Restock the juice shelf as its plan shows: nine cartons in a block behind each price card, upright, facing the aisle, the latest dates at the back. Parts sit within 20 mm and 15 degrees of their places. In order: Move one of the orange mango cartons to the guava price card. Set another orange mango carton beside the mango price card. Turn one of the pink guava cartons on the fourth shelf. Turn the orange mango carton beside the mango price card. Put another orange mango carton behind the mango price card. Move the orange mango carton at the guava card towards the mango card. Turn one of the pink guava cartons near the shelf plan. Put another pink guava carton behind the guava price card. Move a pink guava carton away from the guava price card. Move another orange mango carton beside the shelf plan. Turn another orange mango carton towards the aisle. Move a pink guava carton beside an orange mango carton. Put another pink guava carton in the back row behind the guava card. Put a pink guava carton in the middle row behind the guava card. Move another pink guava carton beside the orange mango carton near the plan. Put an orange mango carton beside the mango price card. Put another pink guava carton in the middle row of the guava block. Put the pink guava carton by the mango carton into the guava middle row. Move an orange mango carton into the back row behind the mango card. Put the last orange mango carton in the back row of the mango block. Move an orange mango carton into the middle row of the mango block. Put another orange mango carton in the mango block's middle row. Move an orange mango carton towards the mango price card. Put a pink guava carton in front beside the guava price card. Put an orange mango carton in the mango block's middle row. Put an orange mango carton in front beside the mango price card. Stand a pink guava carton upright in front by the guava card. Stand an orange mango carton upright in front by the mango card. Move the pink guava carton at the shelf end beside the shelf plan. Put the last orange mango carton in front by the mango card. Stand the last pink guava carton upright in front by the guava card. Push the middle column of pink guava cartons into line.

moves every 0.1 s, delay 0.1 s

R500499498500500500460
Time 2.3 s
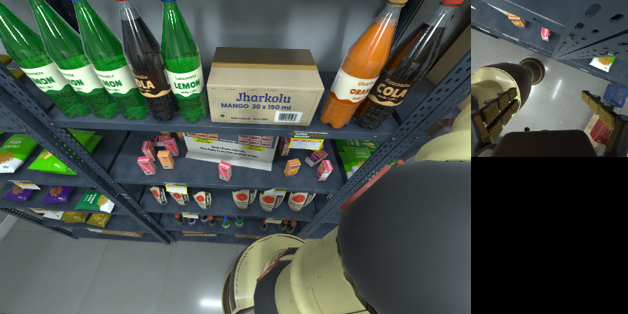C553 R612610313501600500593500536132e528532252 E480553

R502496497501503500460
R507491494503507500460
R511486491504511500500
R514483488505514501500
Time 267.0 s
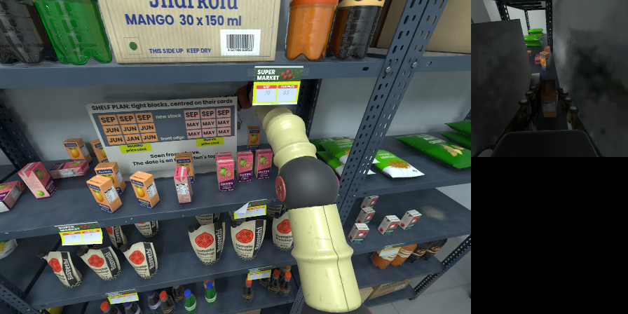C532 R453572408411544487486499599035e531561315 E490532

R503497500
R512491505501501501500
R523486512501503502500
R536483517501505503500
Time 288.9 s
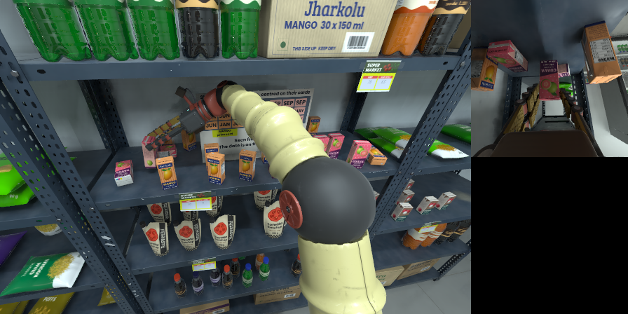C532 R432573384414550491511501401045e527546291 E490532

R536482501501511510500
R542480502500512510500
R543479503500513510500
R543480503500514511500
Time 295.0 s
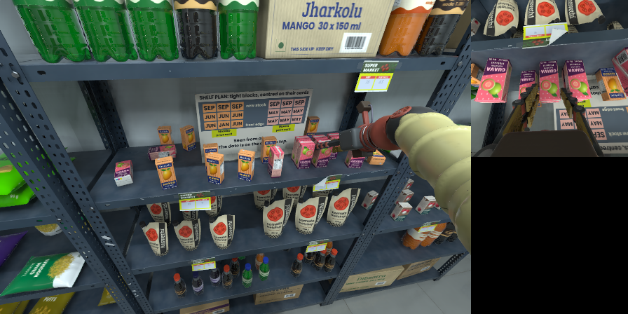C532 R575579388489559580401501486051e537536238 E490532

R501489486
R503489485500500500517
R508489488499501500500
R514490491498503500500
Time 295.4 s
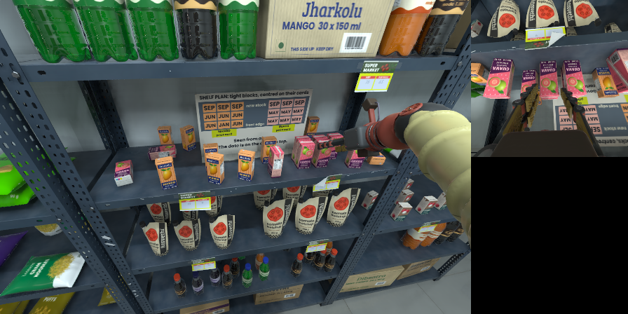C532 R575575383489558580401501486051e535536235 E490532

R523491496498506500500
R531492498497508499500
R537491500497508500500
R539490501497507500500
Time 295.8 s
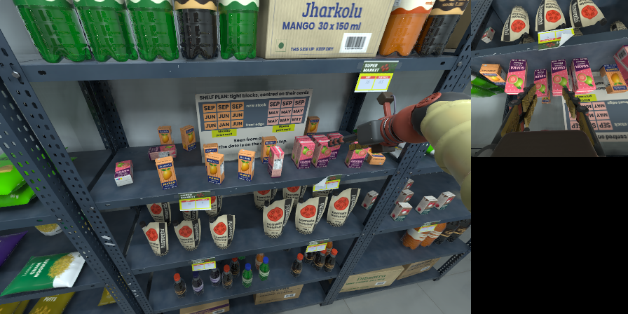C532 R584572381496561579400501494063e535536237 E490532

R533493500498505500500
R524496500499503500500
R512498499500502500500
R504498499
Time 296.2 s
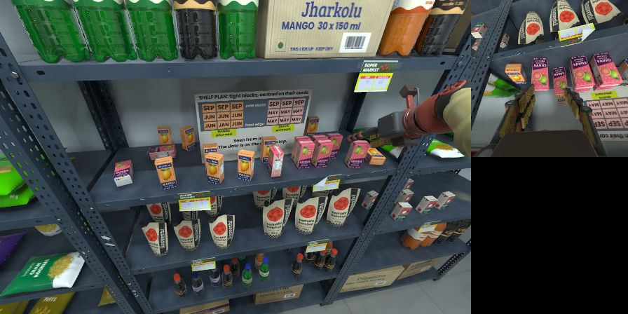C532 R598570382501564577400499501068e538535243 E490532

hold
hold
hold
R504503499501502500500
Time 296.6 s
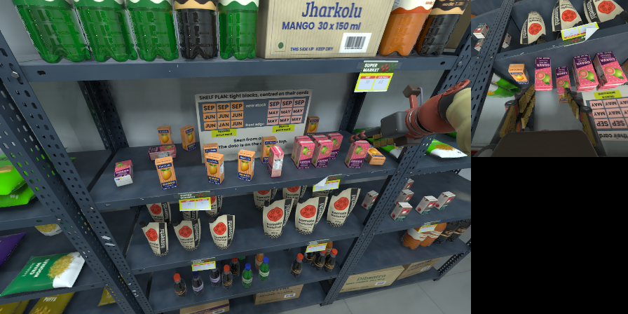C532 R600570382502564577400500502068e539535244 E490532

R508508499503503499500
R508509500503503499500
R506506501502503499500
R502505500502502499500
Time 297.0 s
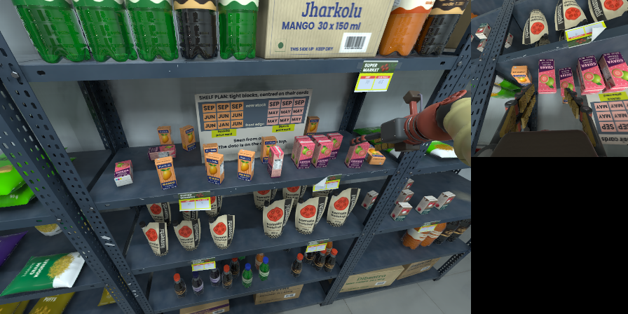C532 R602573382505562579400500506068e538536243 E490532

R500506499503502499500
R500507503
R500507509
R501507511
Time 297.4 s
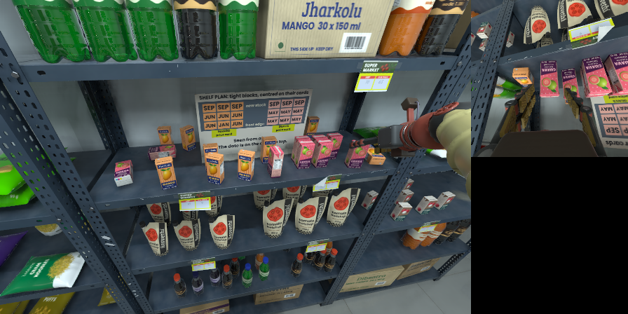C532 R603576383508559580400501509068e538536242 E490532

R501506509
R500502503
hold
hold
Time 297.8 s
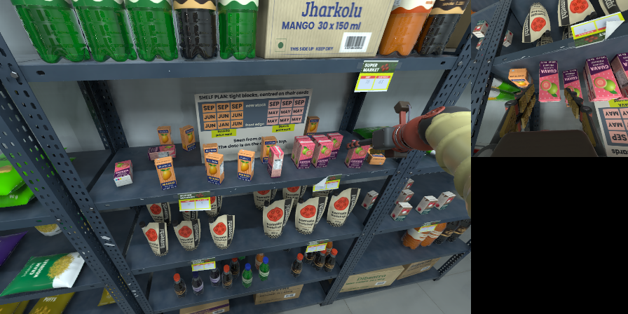C532 R603579387508559580400501509068e540536245 E490532

R500498499500500500460
R500499500500500500460
R500499499500500500460
R499498498
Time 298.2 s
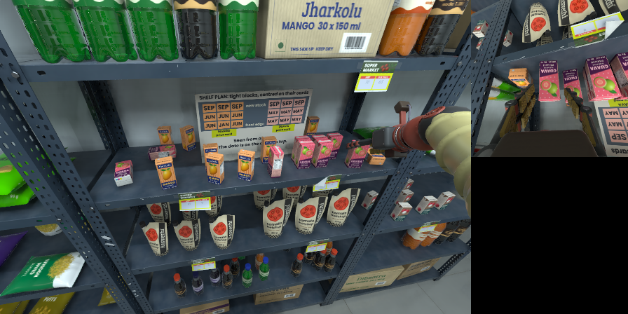C532 R603579388508559580400501509068e540536245 E490532

hold
R499498499500500500460
R500499499500500500460
R500499499500500500460
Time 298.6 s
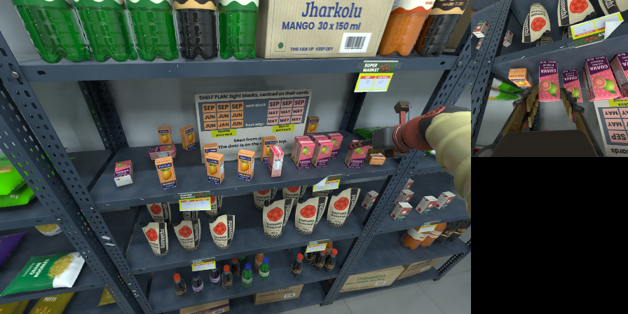C532 R603579387508559580400501509046e540536245 E490532

R500499499500500500490
R500499499500500499490
R500497499500500499490
R499491499500500500500
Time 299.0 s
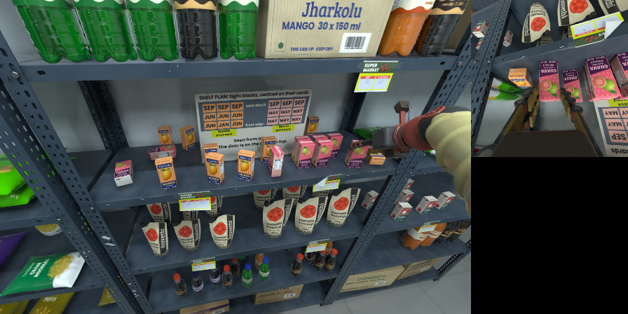C532 R603579388508559580400502508045e540536245 E490532

R498484499501499500500
R494487500501496500500
R490495501501494500500
hold
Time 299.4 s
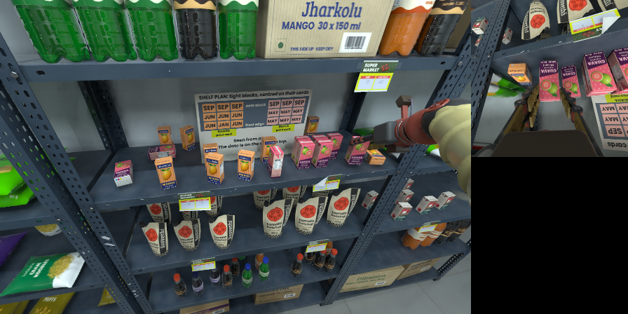C532 R602575388506559581400502506045e540536245 E490532

R497498500
hold
hold
R500498498
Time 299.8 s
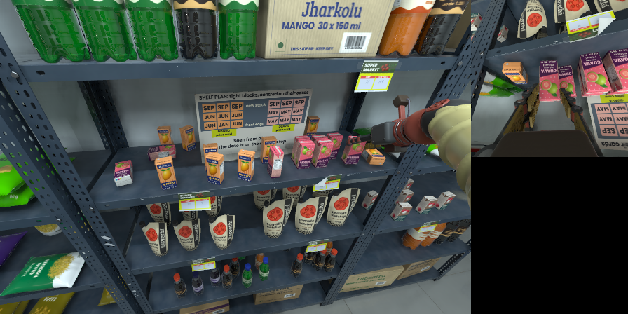C532 R600575388503559581400501503045e540536245 E490532

hold
R498498499500499500500
R492497500500495500500
R486496501500492501500
R484498500500491501500
